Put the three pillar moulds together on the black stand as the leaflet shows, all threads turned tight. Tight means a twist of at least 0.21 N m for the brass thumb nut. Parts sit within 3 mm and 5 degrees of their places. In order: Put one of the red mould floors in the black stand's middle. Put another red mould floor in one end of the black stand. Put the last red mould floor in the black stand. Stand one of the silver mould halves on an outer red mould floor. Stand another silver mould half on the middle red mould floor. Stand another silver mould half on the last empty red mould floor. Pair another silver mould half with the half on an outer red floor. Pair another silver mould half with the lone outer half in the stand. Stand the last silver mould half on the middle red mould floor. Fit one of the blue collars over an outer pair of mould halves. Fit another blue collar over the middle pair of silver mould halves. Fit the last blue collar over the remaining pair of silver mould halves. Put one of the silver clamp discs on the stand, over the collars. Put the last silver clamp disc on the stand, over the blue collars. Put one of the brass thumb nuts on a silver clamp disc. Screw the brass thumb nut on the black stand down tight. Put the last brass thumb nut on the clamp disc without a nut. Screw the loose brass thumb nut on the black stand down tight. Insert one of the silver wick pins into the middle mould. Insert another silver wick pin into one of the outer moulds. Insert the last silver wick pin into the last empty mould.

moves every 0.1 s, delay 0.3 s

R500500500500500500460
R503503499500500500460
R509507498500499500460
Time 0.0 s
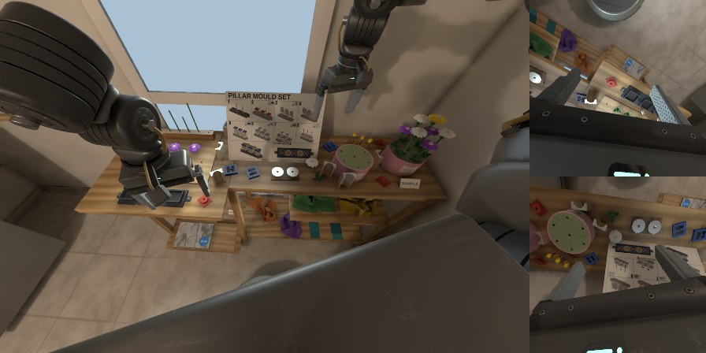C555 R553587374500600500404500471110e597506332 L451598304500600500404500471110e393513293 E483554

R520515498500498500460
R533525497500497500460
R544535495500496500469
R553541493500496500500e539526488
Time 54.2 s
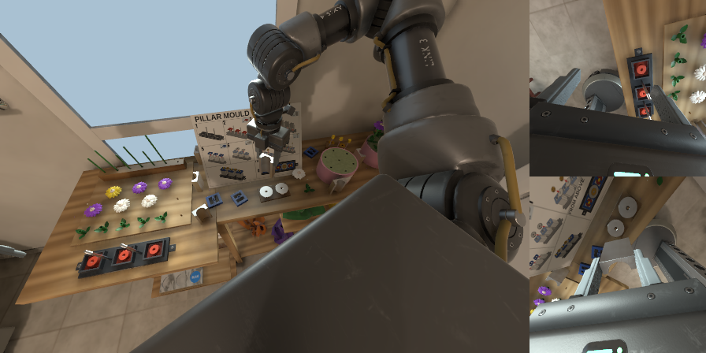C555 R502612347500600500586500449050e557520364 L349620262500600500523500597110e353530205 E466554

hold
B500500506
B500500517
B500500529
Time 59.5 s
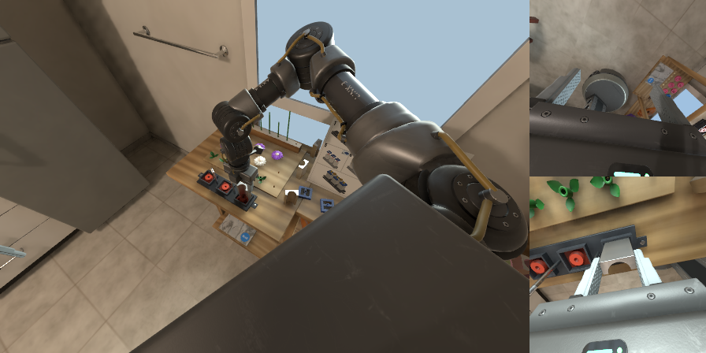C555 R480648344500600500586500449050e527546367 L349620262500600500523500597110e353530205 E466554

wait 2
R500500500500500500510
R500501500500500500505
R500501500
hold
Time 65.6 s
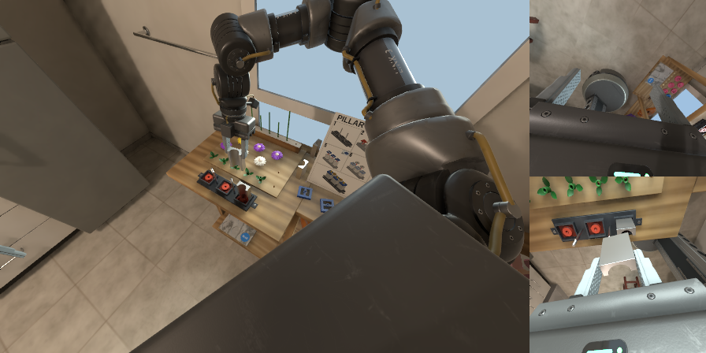C555 R471611354493598484590499456050e533527364 L350620262500600500523500597110e353530205 E466554

R497549502
R502546500
R502540500
R501529500
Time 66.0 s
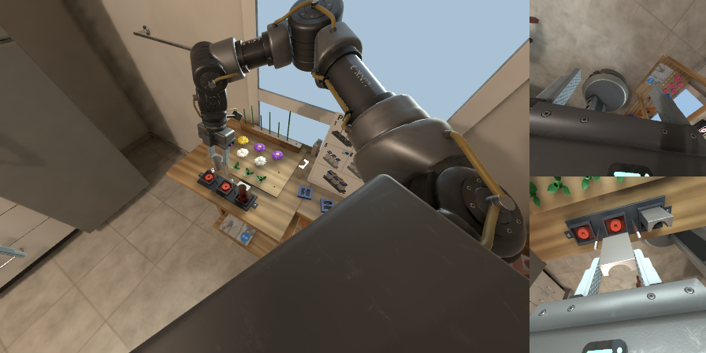C555 R460625356492598485586499449050e525537364 L350620262500600500523500597110e353530205 E466554

R501518500
R501507499
R501502499
hold
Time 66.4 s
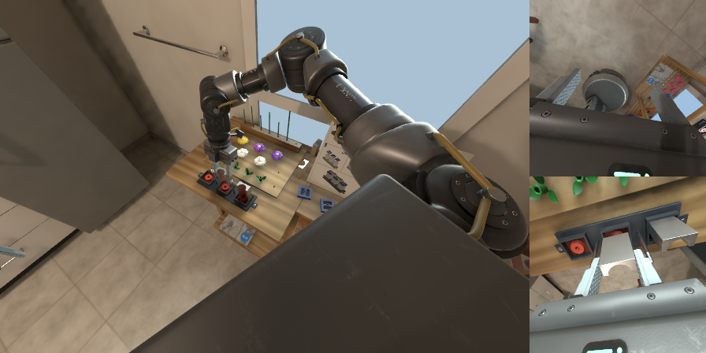C555 R460643356491598485586500449050e522549365 L350620262500600500523500597110e353530205 E466554

hold
hold
R500501500500501500500
R501503500500502500500
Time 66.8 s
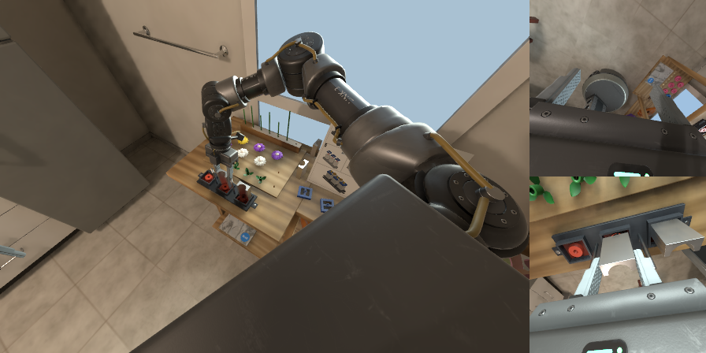C555 R460644356491598485586500449050e522550365 L349620262500600500523500597110e353530205 E466554

R501505500
R500505500
R500505500
R500505500
R500505500
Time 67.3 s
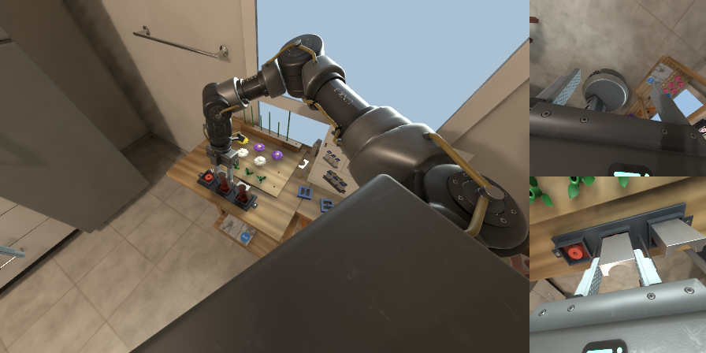C555 R460646356491598485585500447050e522551365 L349620262500600500523500597110e353530205 E466554

R501504500
R501502500
hold
hold
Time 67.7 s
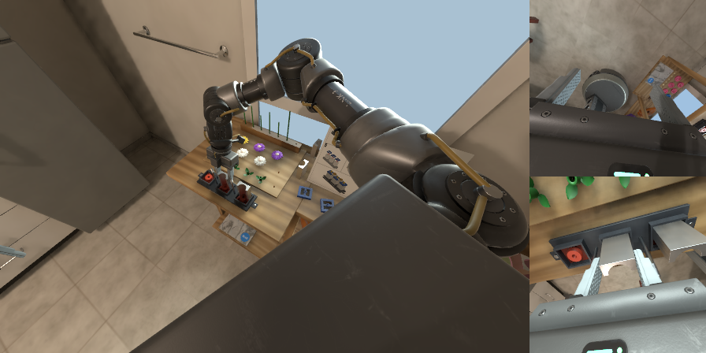C555 R460648357491598485585500447050e522553365 L350620262500600500523500597110e353530205 E466554

R500500500
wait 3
R500500500500500500510
R500501500500500500505
hold
R501501500
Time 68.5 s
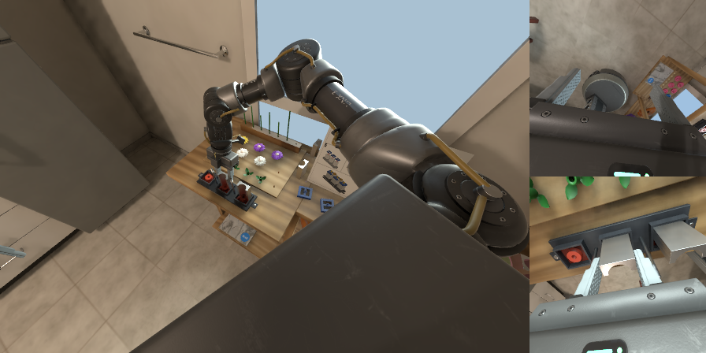C555 R460648357491598485585500447050e522553365 L349620262500600500523500597110e353530205 E466554

hold
hold
hold
hold
R500490500
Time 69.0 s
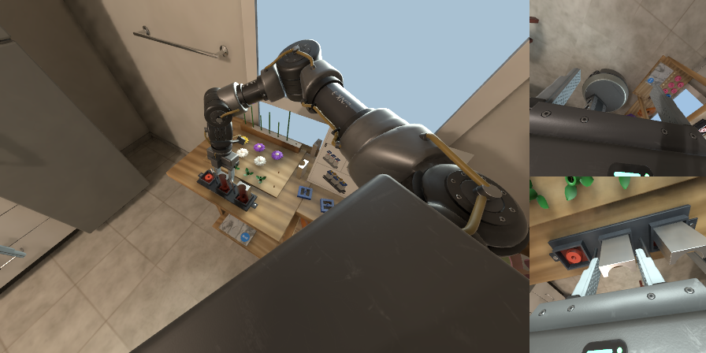C555 R460649357491598485585500447055e522553365 L349620262500600500523500597110e353530205 E466554

R500478500
R500463500
R502455500500500500526
R508461504500497500500
R518476508500492500500
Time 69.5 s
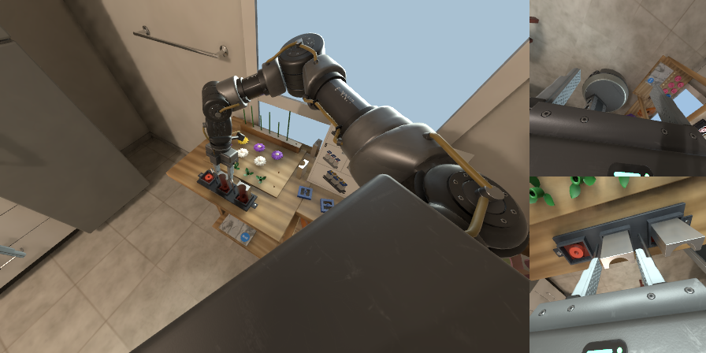C555 R460640356491598485585500447055e523547365 L350620262500600500523500597110e353530205 E466554

R534488516499485500500e527485504
R550497523499479500500e535488505
R559500527499475500500e541491505
R565500529499473500500e542492503
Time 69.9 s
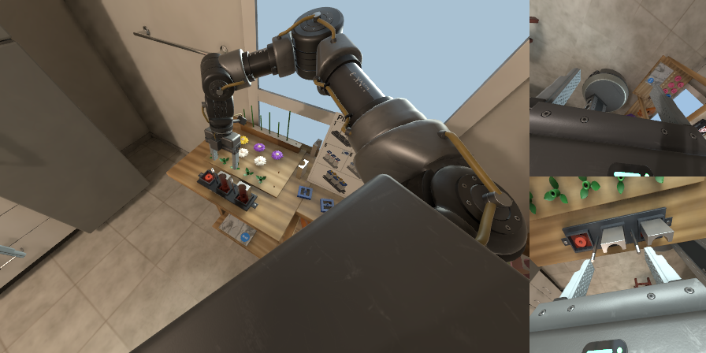C555 R466628359492599485589500455081e528540366 L350620262500600500523500597110e353530205 E466554

R566500530499472500500e541492501
R565500530499472500500e535492499
R565500531499472499500e531491497
R565500530499472499500e527491496
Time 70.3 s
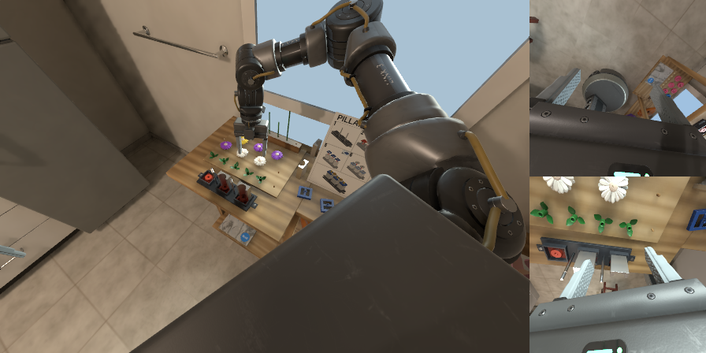C555 R495628373499598481600500496081e549535368 L349620262500600500523500597110e353530205 E466554

R565500531499472499500e527498497
R565500531499471499500e526502497
R566500531499471499500e522499496
R563501530500473499500e520502497
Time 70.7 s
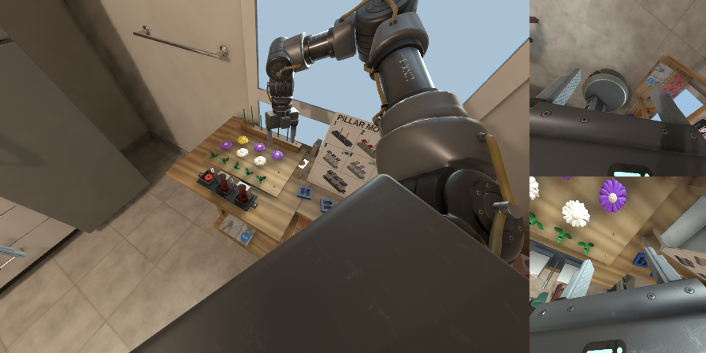C555 R523628387507598481593500537081e563532367 L350620262500600500523500597110e353530205 E466554

R552508525500477499500e516509499
R541515520500482499500e510514501
R524517512500489499500e504514502
R510515506500495499500e503515502
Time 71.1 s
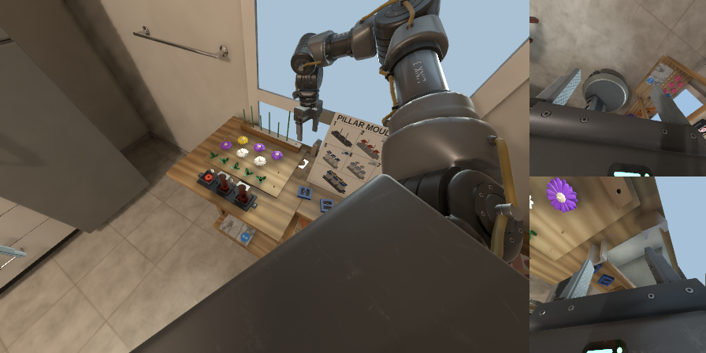C555 R550630399515598484571501570081e572534366 L349620262500600500523500597110e353530205 E466554

R502509502
hold
R499500500501500500500
hold
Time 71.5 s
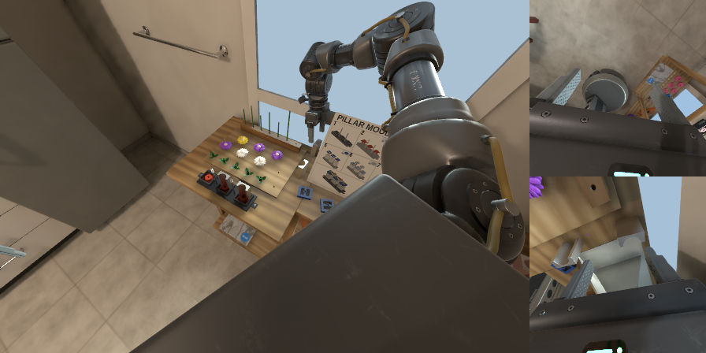C555 R557635402517597485564501577081e573539366 L349620262500600500523500597110e353530205 E466554

hold
R503502501501499500512
R505506502502499499500
R506511502503499498500
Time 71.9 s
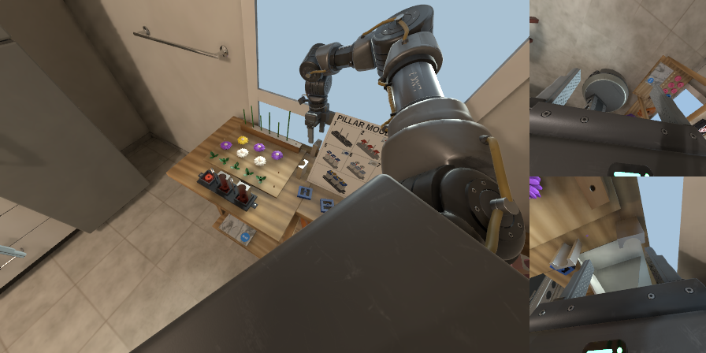C555 R556636403517597486564500577081e574540367 L349620262500600500523500597110e353530205 E466554

R506514501504500497500
R505516501503500498500e506513500
R503516500
R502516500501500500500
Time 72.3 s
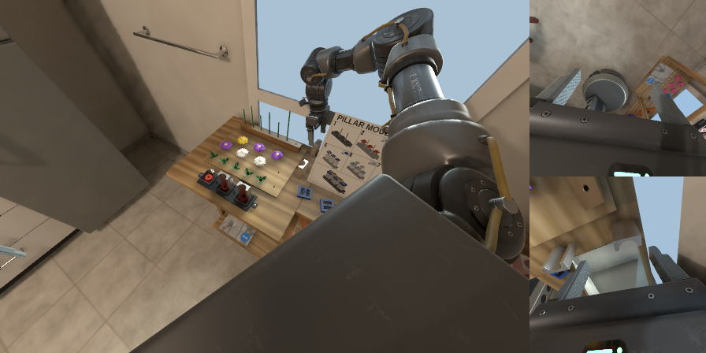C555 R559640403520597490563495578093e575542367 L349620262500600500523500597110e353530205 E466554

R500516500
R500517499499500500500e498514502
R500518499498500501500e499517502
R500518500498500502500e498516501
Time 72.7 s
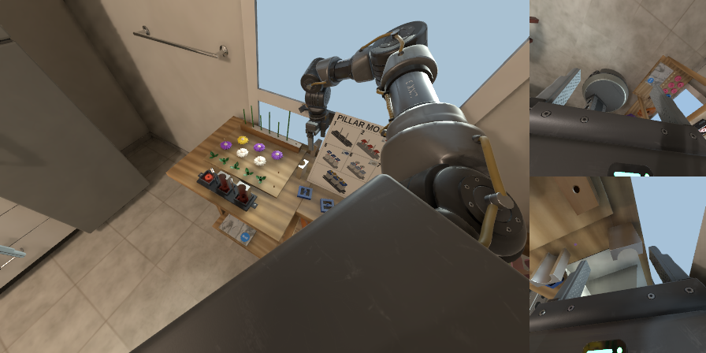C555 R560647403521597492563493578093e575547367 L349620262500600500523500597110e353530205 E466554

R500517500498500502500
R500515500498500502500
R500512499497500502500
R500507500
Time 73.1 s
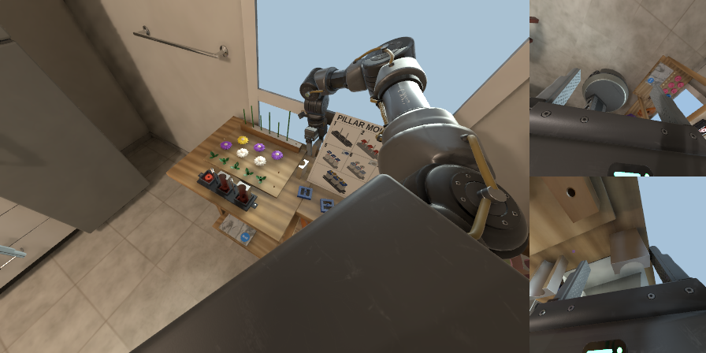C555 R560655403519598489563497578093e574554368 L349620262500600500523500597110e353530205 E466554

R499504500500500500460
R500502500500500500460
R500501500500500500460
hold
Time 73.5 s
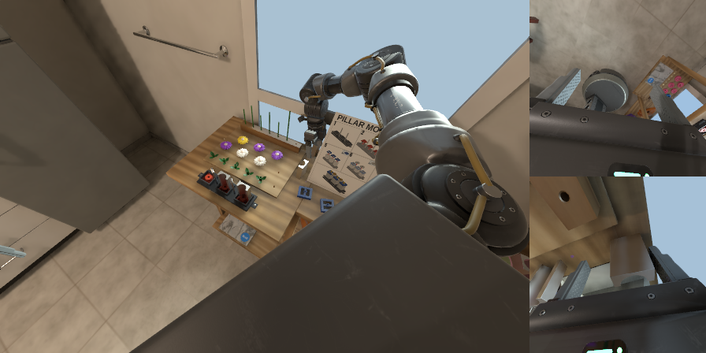C555 R560658403517597486563500578093e572557368 L349620262500600500523500597110e353530205 E466554

R500500499500500500460
R500500499500500500473
hold
hold
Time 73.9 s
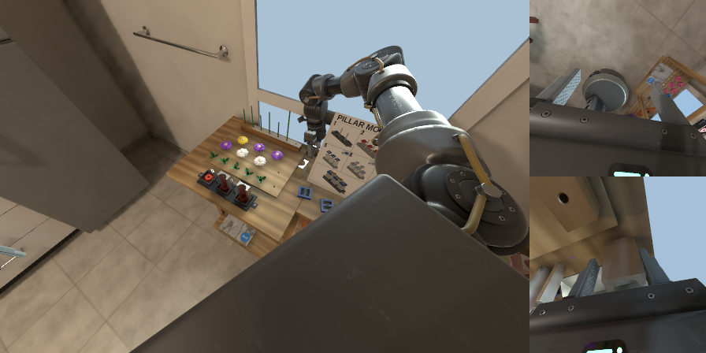C555 R560659403517597486563500578056e572557368 L349620262500600500523500597110e353530205 E466554

hold
R500490500
R500479500
R500463500
R499451499
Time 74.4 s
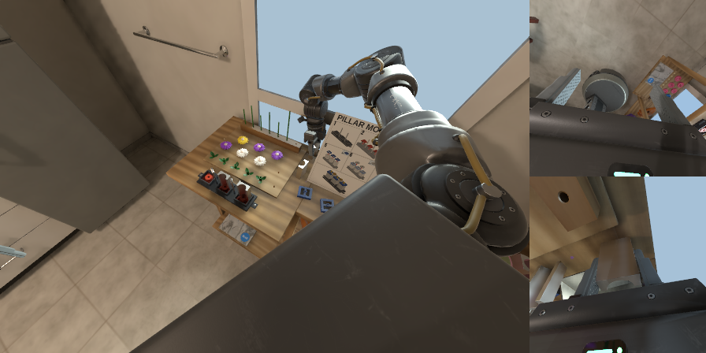C555 R560659403518597486563500578050e573556368 L349620262500600500523500597110e353530205 E466554

R492446497499502500500
R483451494499506500500e498471497
R467465490500512500500e486474500
R451480486500517499500e474482503
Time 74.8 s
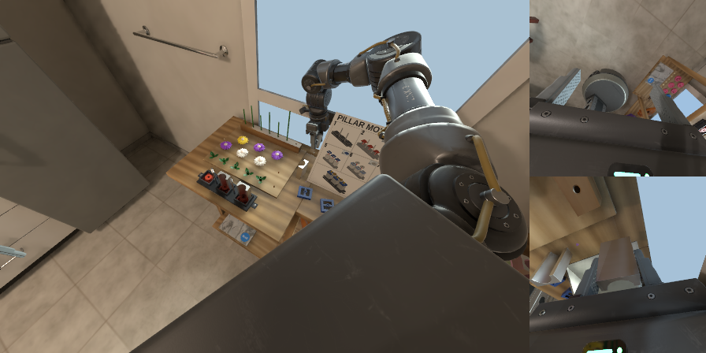C555 R559642403517598486563500578050e576545367 L349620262500600500523500597110e353530205 E466554

R440492483499520499500e467491505
R434498481499522500500e464495505
R431500479500523501500e465498504
R432499479500524501500e466502503
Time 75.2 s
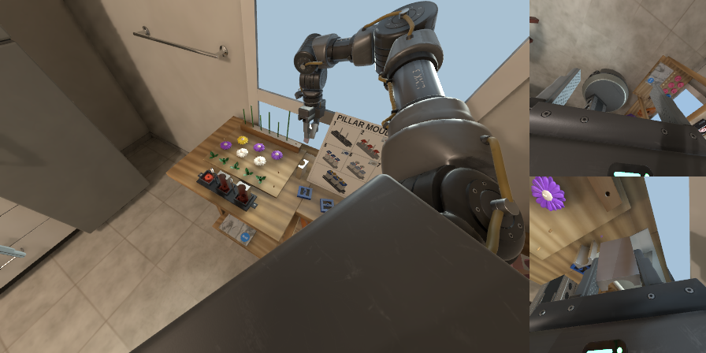C555 R546629399515598484575500566050e571538367 L349620262499600500523500597110e353530205 E466554

R432499479500524500500e463501501
R432499481500523500500e460503500
R432500480500523500500e460507499
R431500480500524501500e459508497
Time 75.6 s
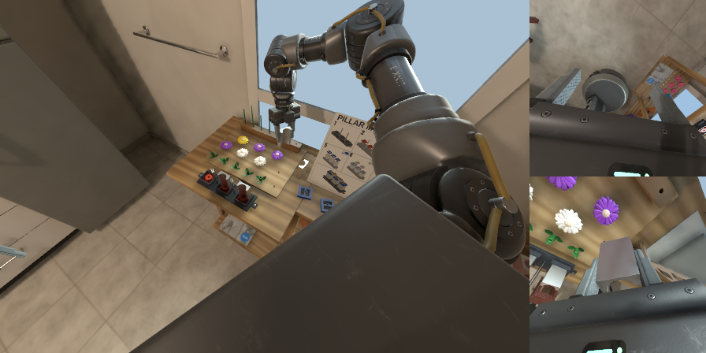C555 R513628389508597479594500533050e551537369 L349620262500600500523500597110e353530205 E466554

R432500481500524501500e459510495
R433499481500524501500e457508492
R433499481500523500500e454505488
R433499481500523500500e452507485
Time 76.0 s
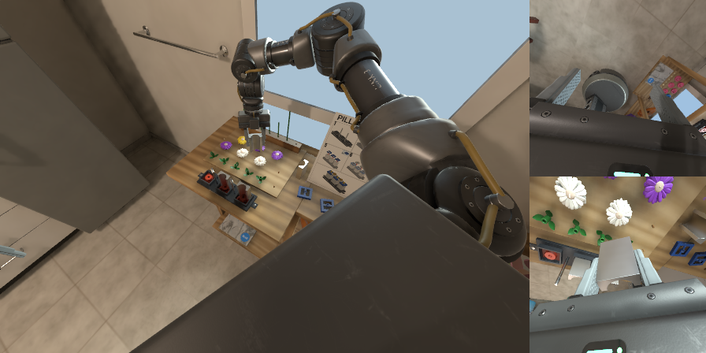C555 R487629381501597478600499503050e537539368 L350620262500600500523500597110e353530205 E466554

R438502483500522500500e454512483
R445507485500519501500e459514482
R462520490501513501500
R478531494501508500500
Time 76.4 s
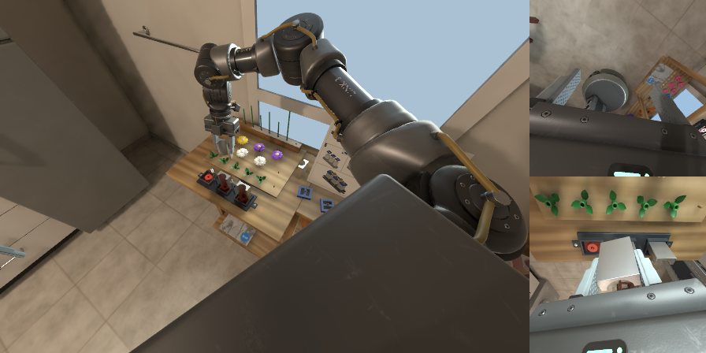C555 R458629373493597478595499468050e516543363 L349620262500600500523500597110e353530205 E466554

R491539498500504500500
R499541500
R501531501
R501519501
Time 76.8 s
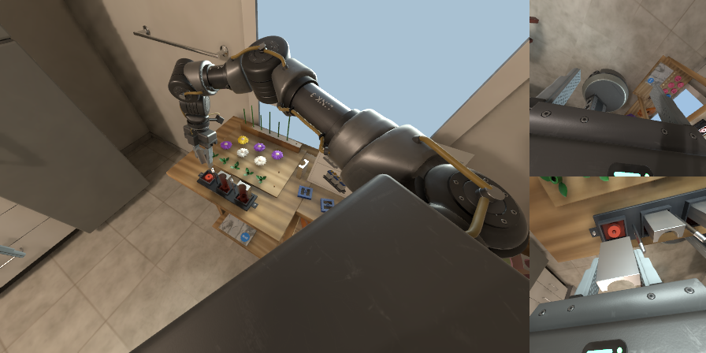C555 R440636368489597480586499449050e502551356 L350620262500600500523500597110e353530205 E466554

R501508500
hold
R501499500
hold
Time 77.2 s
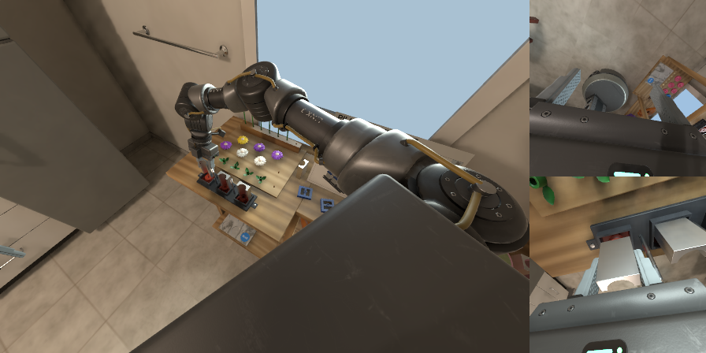C555 R439650368489597480586499448050e499560354 L350620262500600500523500597110e353530205 E466554

hold
R500500500
R500502501
R500504501
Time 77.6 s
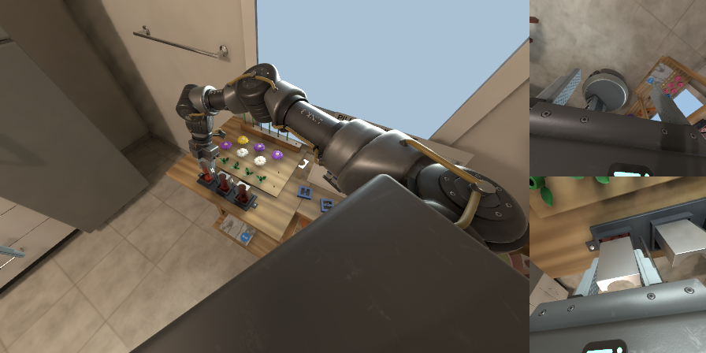C555 R439651368489597480586500448050e499561354 L349620262500600500523500597110e353530205 E466554

R501504500
R501504500
R500504500
R500504500
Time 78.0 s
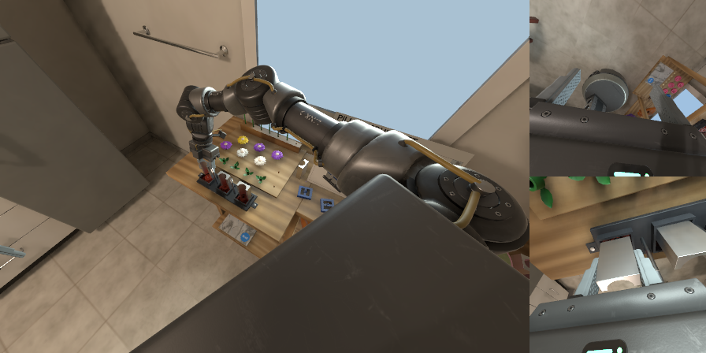C555 R439652368489597480586499448050e499562354 L350620262500600500523500597110e353530205 E466554

R500504500
R500504500
R500503499
hold
